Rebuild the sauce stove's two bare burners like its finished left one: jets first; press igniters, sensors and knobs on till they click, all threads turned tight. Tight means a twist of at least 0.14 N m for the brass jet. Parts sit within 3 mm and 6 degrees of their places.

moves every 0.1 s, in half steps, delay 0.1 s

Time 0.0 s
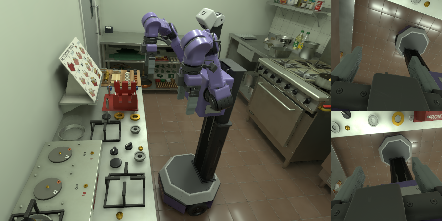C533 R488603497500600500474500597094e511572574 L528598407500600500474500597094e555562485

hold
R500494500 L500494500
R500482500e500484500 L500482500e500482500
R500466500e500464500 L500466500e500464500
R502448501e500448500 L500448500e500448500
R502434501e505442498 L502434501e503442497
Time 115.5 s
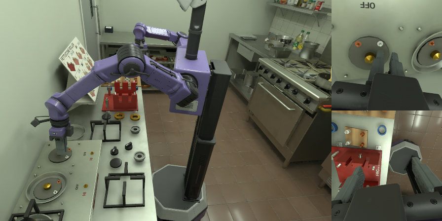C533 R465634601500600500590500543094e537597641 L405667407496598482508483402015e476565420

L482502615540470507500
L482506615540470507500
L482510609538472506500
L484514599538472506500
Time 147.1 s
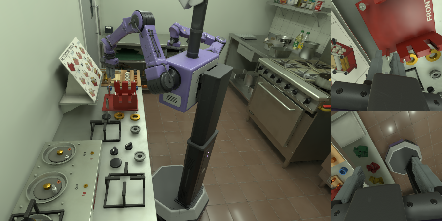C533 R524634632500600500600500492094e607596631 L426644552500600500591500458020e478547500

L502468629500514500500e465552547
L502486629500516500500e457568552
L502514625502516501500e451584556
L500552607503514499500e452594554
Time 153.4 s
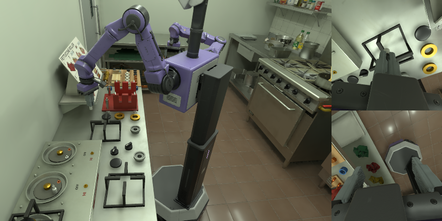C533 R524634632500600500600500492094e607597631 L415651474500600501545499589005e475539463

L488516369498452499500e475512510
L485516370497452501500e468516505
L486514368497450501500e462520494
L486514368497452501500e460522481
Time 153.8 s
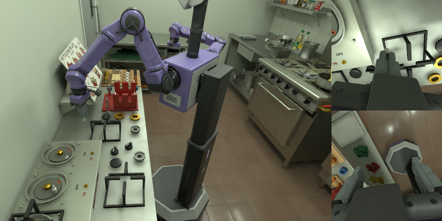C533 R524634632500600500600500492094e607597631 L413654452500600501519499598005e471541463

L487514371498452499500
L488516378498452499500
L489516387500452500500
L490518398499452502500
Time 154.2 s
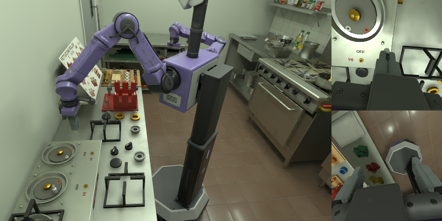C533 R524634632500600500600500492094e607597631 L410657431500600501490500600005e465544458

L490520407499458502500
L491524415497464501500
L494528431498476499500
L495530447498484499500
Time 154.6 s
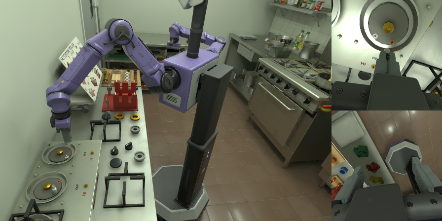C533 R524634632500600500600500492094e607597631 L408660414500600501466499594005e460549451

L497522469
L499512485
hold
hold
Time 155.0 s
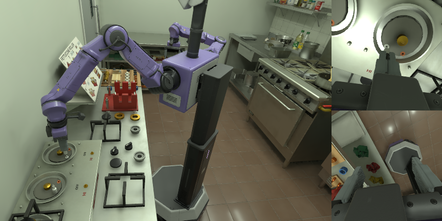C533 R524634632500600500600500492094e607596631 L408664407500600500459500591005e456553447

hold
hold
L499506502502500501500
L499514502
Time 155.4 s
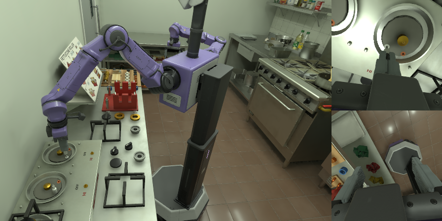C533 R524634632500600500600500492094e607596631 L408664407500600500459500591005e456553447

L501520503
L500522500
L500524500
L500522500
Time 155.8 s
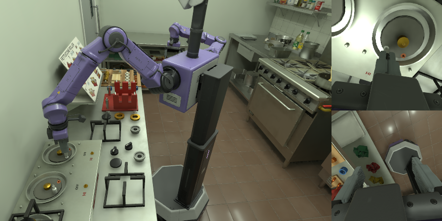C533 R524634632500600500600500492094e607596631 L408668407500600500459499591005e455555446

L500516500
L500510500
hold
hold
L500512500
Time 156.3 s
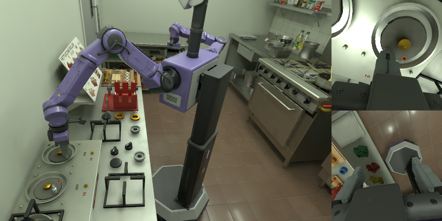C533 R525634632500600500600500492094e607596631 L408669407500600500459500591006e454556445

L500522500
L500530500
L500538500
L499538502
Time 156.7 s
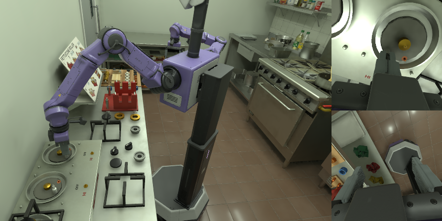C533 R525634633499600500600501492094e607596631 L408670407499600499459500591006e454556445

hold
hold
L500536500
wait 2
L500522500
L500508500
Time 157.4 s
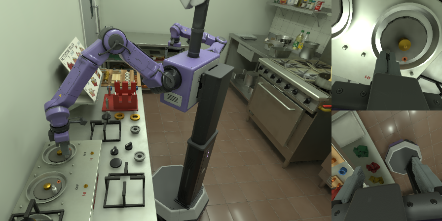C533 R526635633499600500600501492094e607597631 L408670407498600499459500591006e454557445

L500500500
L499496502
L499494502
hold
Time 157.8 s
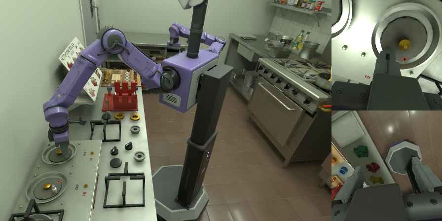C533 R524634632500600500600500492094e607597631 L408670407499600500459500591006e455556445

hold
L499494502501500498514
hold
hold
hold
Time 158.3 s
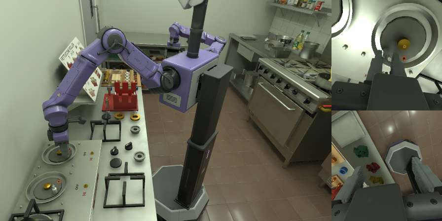C533 R524634632500600500600500492094e607596631 L408669408500600500459500591020e454556446

hold
hold
hold
hold
L500478500
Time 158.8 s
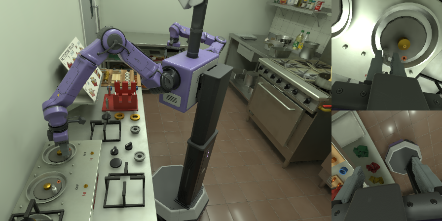C533 R524634632500600500600500492094e607596631 L408669407500600500459500591020e454556446

L500454500500502500500
L501420509500506500500
L508400524500512500500e539452549
L512400554501520498500e541450571
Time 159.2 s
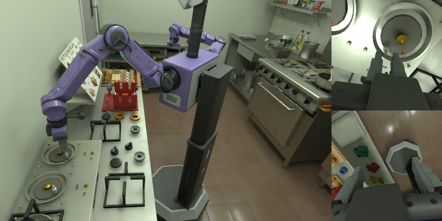C533 R524634632500600500600500492094e607596631 L408661408500600500461500592020e457553447

L516414581500528496500e542454580
L519442608498536495500e540462592
L522464624498540495500e538470598
L524484633498542493500e537478595
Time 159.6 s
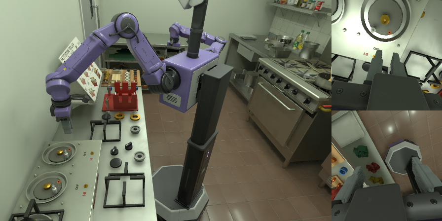C533 R524634632500600500600500492094e607596631 L411647424502600499479501598020e466543464

L525496638498540493500e538484585
L526504640498540493500e542488576
L525506642498538495500
L525506642498538495500
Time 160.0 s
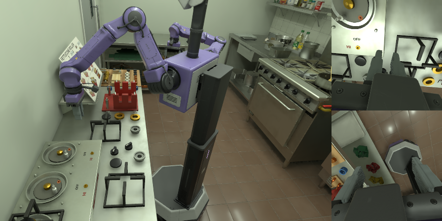C533 R524634632500600500600500492094e607596631 L415646444504600497499503600020e471541475

L525506642498538495500
L525506642500538494500
L525506642500538494500
L523506641500538494500
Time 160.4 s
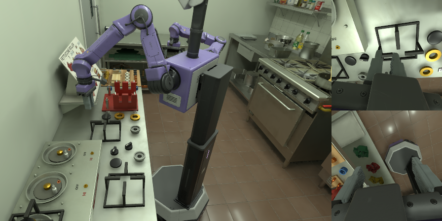C533 R524634632500600500600500492094e607597631 L419647467506600494521505598020e479540486

L523506641498538495500
L523506641498538495500
L525506642498538495500e517506528
L525506642500538494500e505504515
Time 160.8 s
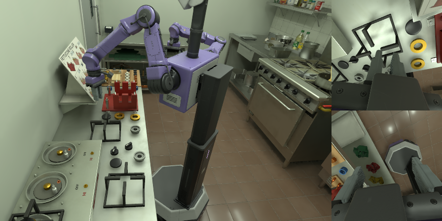C533 R524634632500600500600500492094e607597631 L423648493507599490544506590020e486542495

L525506644500538494500e489502500
L523506643500536494500e478506500
L523506643500536496500e469512503
L523506643500536496500e470518517
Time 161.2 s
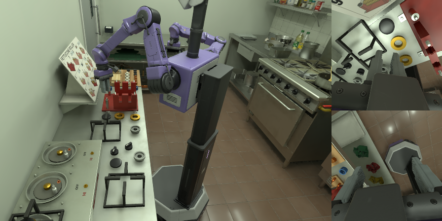C533 R524634632500600500600500492094e607596631 L427649513508599487560505580020e485542496

L525506644500538496500e464526523
L525504644500538496500e465532531
L525504644500538496500e458540533
L523504641500538496500e460548543
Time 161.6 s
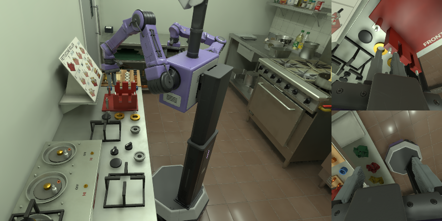C533 R524634632500600500600500492094e607596631 L431649537508598484576505565020e479546500

L523506641500536496500e455558545
L523506641500536496500e455568551
L522508641500538496500e453580555
L522516639498540495500e454598560
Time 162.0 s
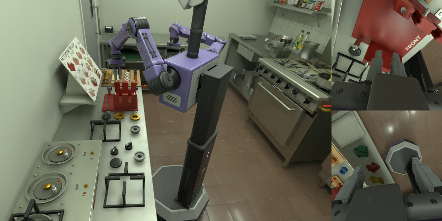C533 R524634632500600500600500492094e607597631 L435650561506598481588503547020e473555507

L522528634498542493500e458620565
L520550623498540495500e467640569
L515570608500538496500e486656572
L511592583499532497500e503658561
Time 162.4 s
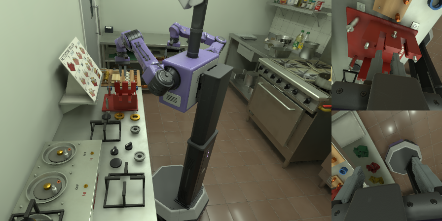C533 R524634632500600500600500492094e607596631 L439655582505597478597501525020e466574518

L508604559500524500500
L504596534500516500500
L503576516500510500500
L500546506
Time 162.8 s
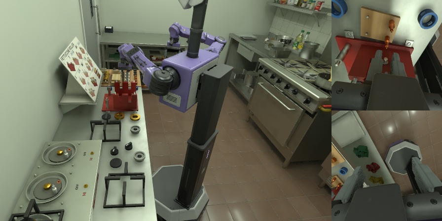C533 R524634633500600500600500492094e607596631 L441672592503597476599500512020e468602528

hold
hold
hold
hold
L501512498
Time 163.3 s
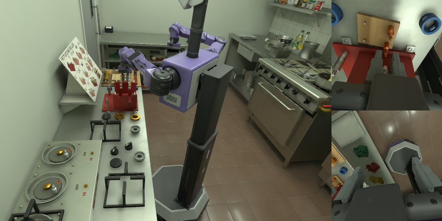C533 R524634632500600500600500492094e607596631 L441675592503597476599500511020e469605529

L500522496499502502500
L501534492
L500538489
L500538489
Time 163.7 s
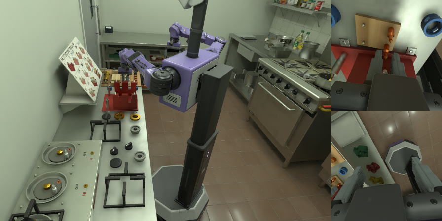C533 R524634632500600500600500492094e607596631 L441679592502597476600500510020e469606529

L501532492
L500520496
L501510498
hold
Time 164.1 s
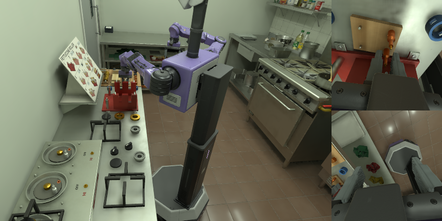C533 R524634632500600500600500492094e607596631 L441684590502597476600501510020e468607528

hold
hold
L498500499500500500481
hold
hold
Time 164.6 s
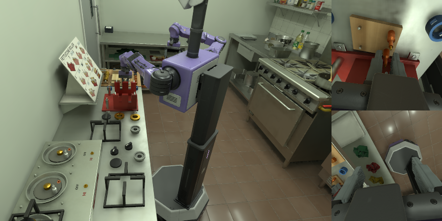C533 R524634632500600500600500492094e607596631 L441684590502597476600501510008e468607528

hold
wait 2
L500478500
L500452500500498500500
L500414500500496500500e482436485
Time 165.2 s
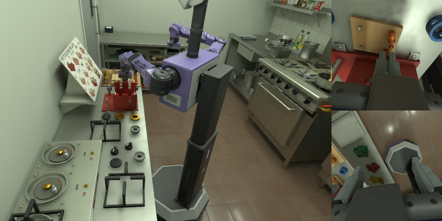C533 R524634632500600500600500492094e607596631 L441683591502597476600501510006e468605528

L501386496500494500500e483422483
L500366494501492498500e486414475
L499360485500492500500e489410472
L496362466500490500500
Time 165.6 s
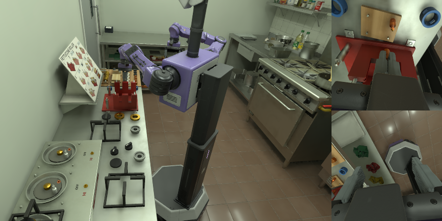C533 R524634632500600500600500492094e607597631 L441664590502597476599501513006e465591525

L490374443498488499500
L483398410499484497500
L477426385499480497500
L474458366499478497500
